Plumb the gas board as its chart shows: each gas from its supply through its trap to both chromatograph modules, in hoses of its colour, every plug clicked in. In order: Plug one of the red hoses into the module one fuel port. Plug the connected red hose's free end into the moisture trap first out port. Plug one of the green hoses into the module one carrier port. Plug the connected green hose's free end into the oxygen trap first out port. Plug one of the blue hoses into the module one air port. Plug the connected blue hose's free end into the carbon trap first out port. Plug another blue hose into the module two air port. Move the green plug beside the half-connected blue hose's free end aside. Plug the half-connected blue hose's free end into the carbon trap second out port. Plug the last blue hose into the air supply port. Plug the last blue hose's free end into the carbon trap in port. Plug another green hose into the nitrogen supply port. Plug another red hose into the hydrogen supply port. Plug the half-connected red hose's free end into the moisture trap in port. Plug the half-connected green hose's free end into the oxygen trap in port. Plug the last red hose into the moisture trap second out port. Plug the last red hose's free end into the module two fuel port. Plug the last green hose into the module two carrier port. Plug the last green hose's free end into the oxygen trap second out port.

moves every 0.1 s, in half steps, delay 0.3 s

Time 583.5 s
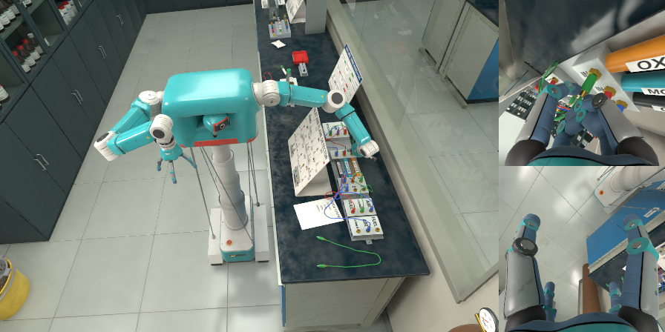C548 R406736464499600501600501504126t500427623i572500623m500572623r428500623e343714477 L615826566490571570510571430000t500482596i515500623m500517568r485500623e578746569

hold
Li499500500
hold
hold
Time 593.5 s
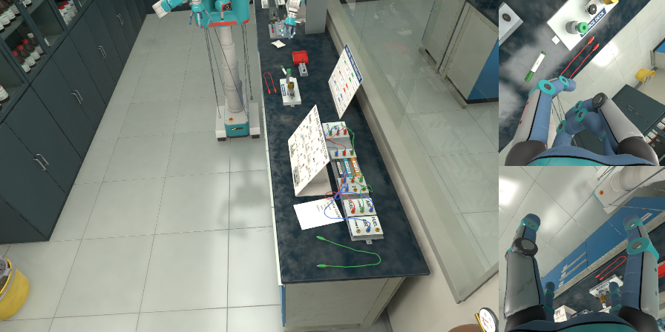C548 R392736793499600501600501504126t500427623i572500623m500572623r428500623e329714806 L538768782473589464521469407000t500482596i520500623m500517567r480500623e564735871

hold
hold
hold
hold
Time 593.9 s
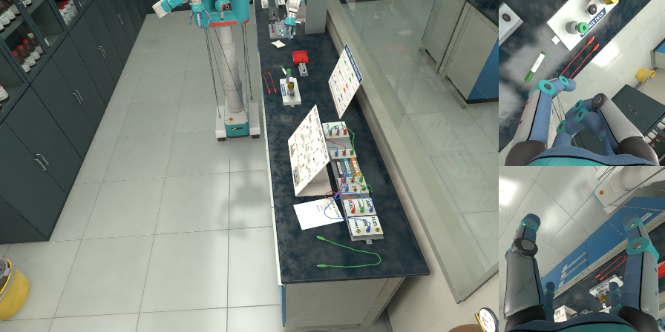C548 R392736793499600501600501504126t500427623i572500623m500572623r428500623e329714806 L538768782473589464521469407000t500483596i520500623m500517568r480500623e564735871

R499504502e500506500 L499504502e502502501
R499518502e500518500 L499518502e502508501
R499532502e500534500 L499532502e501520503
R501542503e498542499 L501542503e503526503
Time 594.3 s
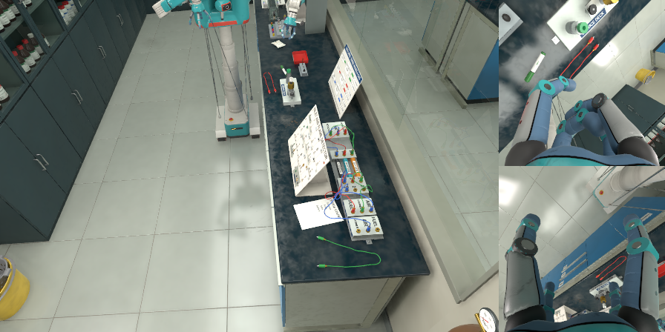C548 R392737793499600501600501504126t500427623i572500623m500572623r428500623e329714806 L538769782473589464521469407000t500482596i520500623m500517568r480500623e565735871

R501548503e498546499 L501548503e503534503
R499546502e498548499 L501546503e502536501
R499544502e500546500 L499544502e502538501
R499542502e500546500 L499540502e500538500
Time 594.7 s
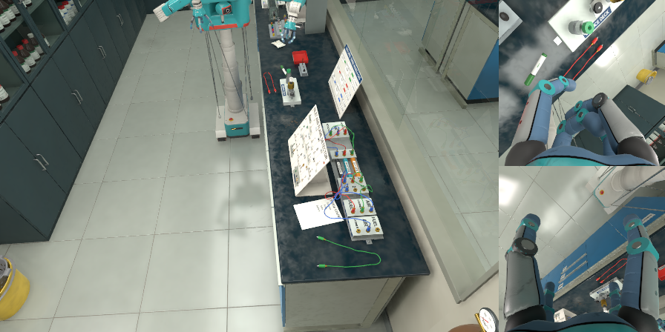C548 R392746793499600501600501504126t500427623i572500623m500572623r428500623e329723806 L538779782473589464521469407000t500483596i520500623m500517568r480500623e565740872

R499536502e500540500 L499536502e500534500
R499532502e500536500 L499532502e500530500
R499528502e500532500 L499528502e501526498
R499532502e501538498 L499532502e502530501
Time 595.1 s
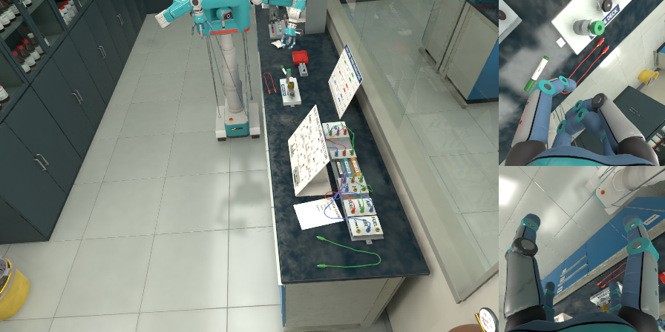C548 R392756793499600501600501504126t500427623i572500623m500572623r428500623e328733806 L538788782473589464521469407000t500482596i520500623m500517568r480500623e565748872

R499532502e503538499 L501530503e502532501
R501520503e503528499 L502520501e501520498
hold
L499496502
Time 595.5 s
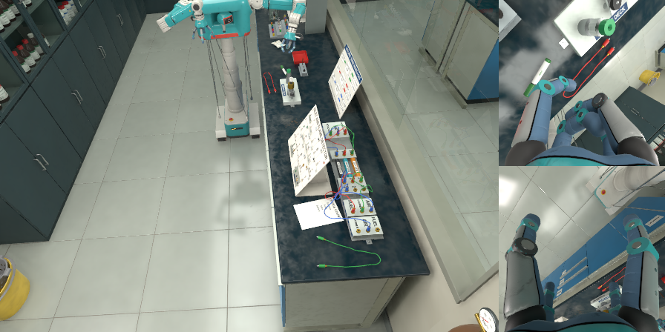C548 R392764793499600501600501504126t500427623i572500623m500572623r428500623e329741805 L538796782473589464521469407000t500482596i520500623m500517567r480500623e565755872

hold
hold
hold
L484500491496498498500
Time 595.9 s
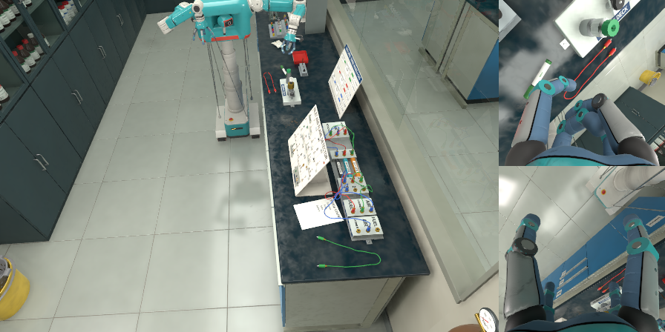C548 R392764793499600501600501504126t500427623i572500623m500572623r428500623e329742805 L538797782473589464521469407000t500483596i520500623m500517568r480500623e566755872

R499498502 L465502481493496497500
L450506470489496495500
L441508460488496493500
L432512454484494491500
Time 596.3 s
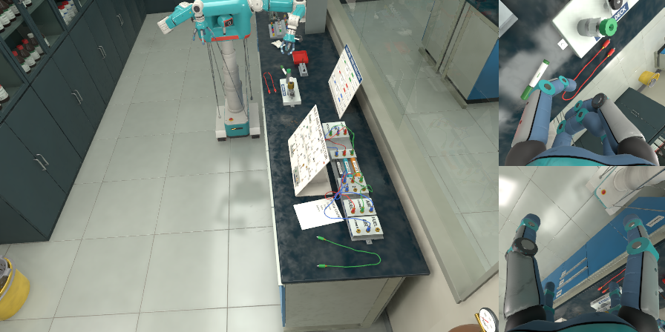C548 R392764793499600501600501504126t500427623i572500623m500572623r428500623e329742805 L533797779475588460522465409000t500482596i520500623m500517568r480500623e565757870

L428516450481494488500
L428522448482494486500
L434526446483494484500
L443534445482494481500
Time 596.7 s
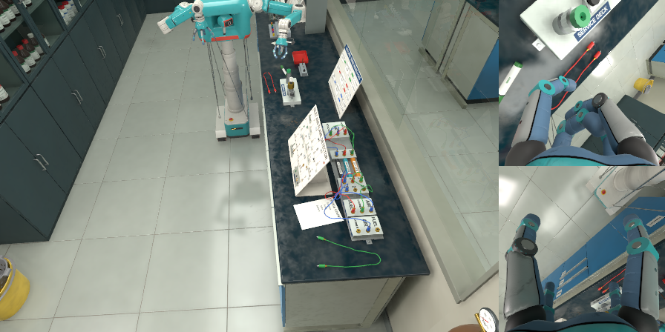C548 R392764793499600501600501504126t500427623i572500623m500572623r428500623e329742805 L520800769483585450522454414000t500483596i520500623m500517568r480500623e561764860

L452544445481494479500
L463556448480496476500
L473566450481496477500
L481572457484498480500
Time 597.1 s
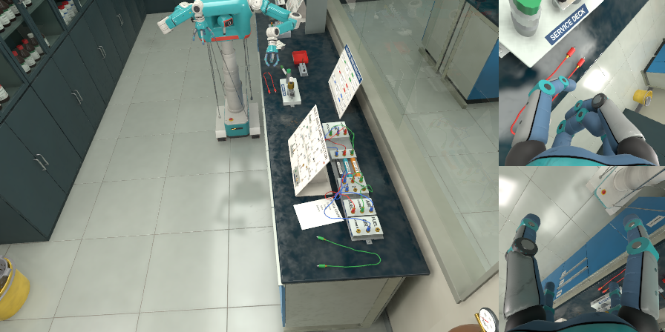C548 R392764793499600501600501504126t500427623i572500623m500572623r428500623e329742805 L508809757496579439519441422000t500482596i520500623m500517568r480500623e552774847

L487574464489500485500
L493568475493500491500
L495556485
L499546491
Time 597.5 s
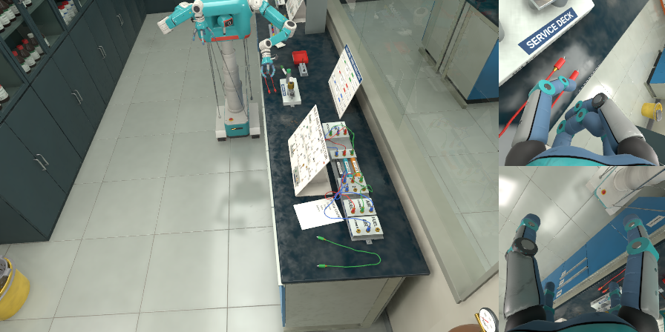C548 R392764793499600501600501504126t500427623i572500623m500572623r428500623e329742805 L504825746508572431510430429000t500482596i520500623m500517567r480500623e542785841

L500536494
L501518498
hold
hold
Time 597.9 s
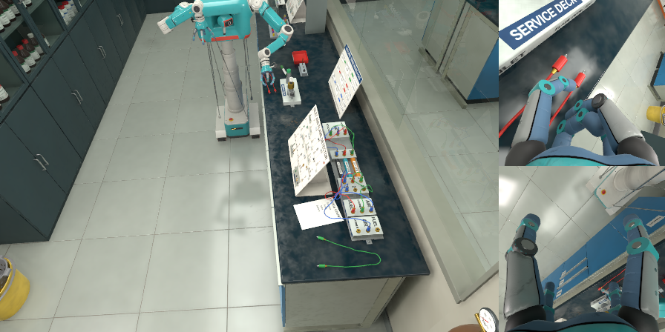C548 R392764793499600501600501504126t500427623i572500623m500572623r428500623e329742805 L503836743510571430509429430000t500483596i520500623m500517568r480500623e538790840

hold
L499498502
L501500498
L501502492499498502500
L501506487
L500512489500498500500
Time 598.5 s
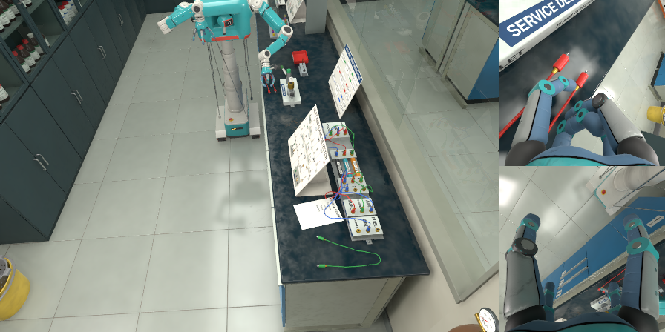C548 R392764793499600501600501504126t500427623i572500623m500572623r428500623e329742805 L503837743510571430509429430000t500482596i520500623m500517567r480500623e538791840

L500516494500498500500
L499518497500498500500
L500518500
L500516500
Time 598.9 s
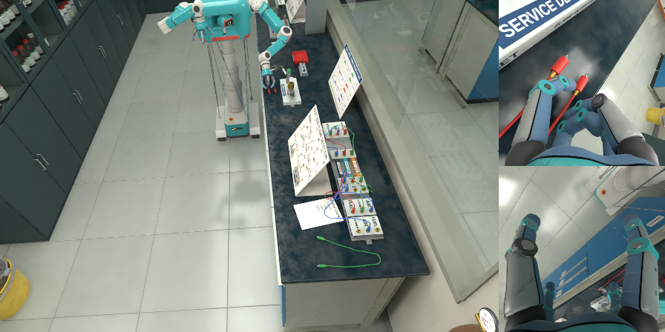C548 R392764793499600501600501504126t500427623i572500623m500572623r428500623e329742805 L503840741510571430510429430000t500483596i520500623m500517568r480500623e535792839

L499510502
hold
Li501500501
hold
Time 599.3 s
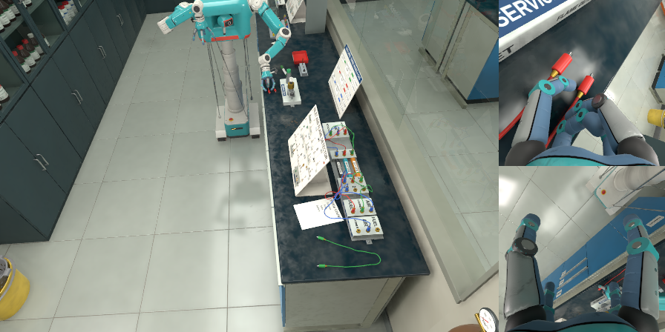C548 R392764793499600501600501504126t500427623i572500623m500572623r428500623e329742805 L503844740511571430511429430000t500482596i520500623m500517568r480500623e534794839

Li502500502
hold
L502502501
Li503500501
Li504500501
Li505500501
Li506500501
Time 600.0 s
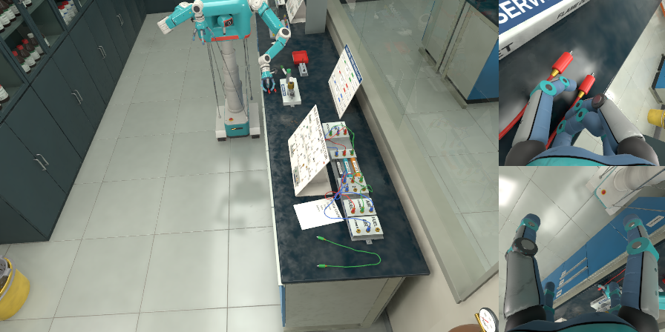C548 R392764793499600501600501504126t500427623i572500623m500572623r428500623e329742805 L503844740511571430511429430000t500482596i520500623m500517568r480500623e534794839

hold
Li506500502
L501498503
L501496503i506500503
Li505500503
Li502500502
Li499500501
Li497500499
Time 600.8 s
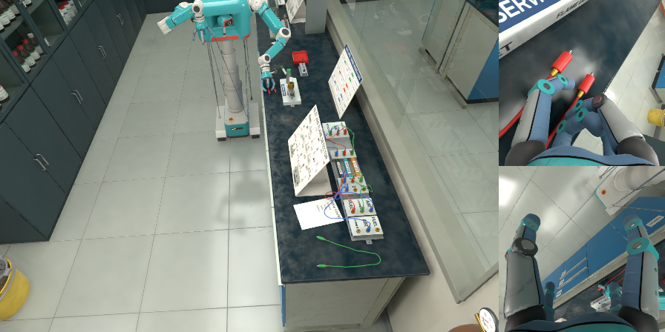C548 R392764793499600501600501504126t500427623i572500623m500572623r428500623e329742805 L503843740511571430511429430000t500483596i523500624m500517568r480500623e534794839

L502500501i495500497
Li495500496
L502500501i495500496
Li499500498
Li502500501r500500501
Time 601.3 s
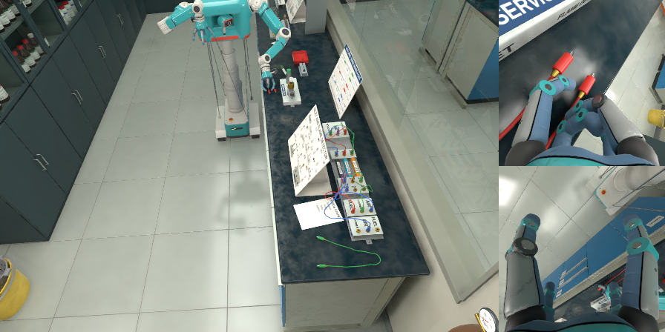C548 R392764793499600501600501504126t500427623i572500623m500572623r428500623e329742805 L504844740511571430511429430000t500482596i518500622m500517568r480500623e534794839

Li504500502
Li503500502r499500501
Lr499500501
L499496502i501500501
hold
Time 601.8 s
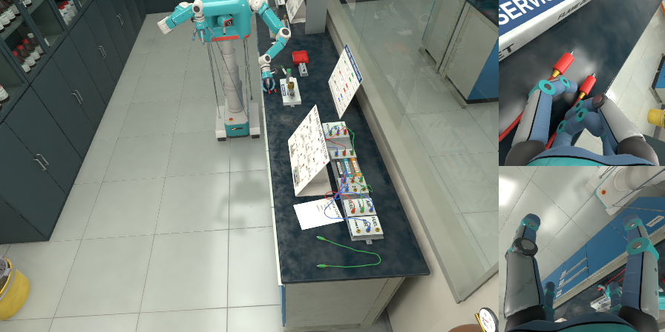C548 R392764793499600501600501504126t500427623i572500623m500572623r428500623e329742805 L504844740511571430511429430000t500483596i519500622m500517568r480500623e534794839

Lr499500500
hold
Lr499500499
hold
Li495500500r510500500
Li490500500
Li490500500r510500500
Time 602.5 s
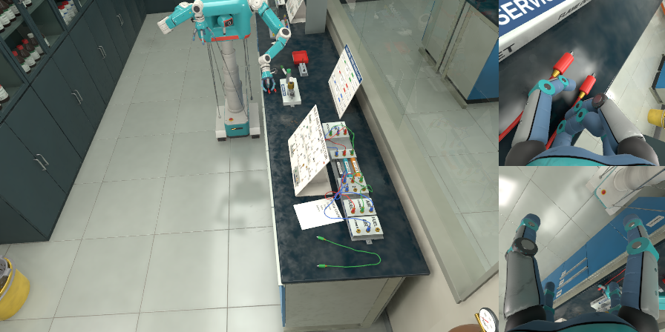C548 R392764793499600501600501504126t500427623i572500623m500572623r428500623e329742805 L504844741511571430511429430000t500482596i520500623m500517567r480500623e534794839

Li490500500r510500499
Li490500499r509500499
Li490500499r505500499
Li490500498
